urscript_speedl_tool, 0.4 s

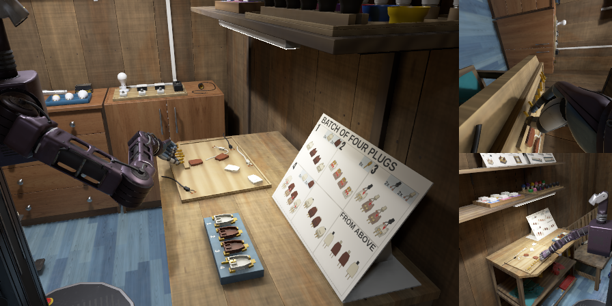R -209 558 1136, 67 71 21, -24 -6 97, 2, tips 13 29 105, 13 50 105, 6 36 63, -8 34 56, -18 33 50. Base. Camera 587, -1 42 91, 100 2 0

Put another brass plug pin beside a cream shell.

speedl(in_tool([0.015, -0.002, 0.013, 0.00, 0.00, 0.00]), a=5)
rq_move(250)
set_thumb([0.000, 0.000, 0.000])
set_index([0.000, 0.000, 0.000])
set_middle([0.000, 0.000, 0.000])
set_ring([0.000, 0.000, 0.000])
set_little([0.000, 0.000, 0.000])
set_base([0.000, 0.000, 0.000])
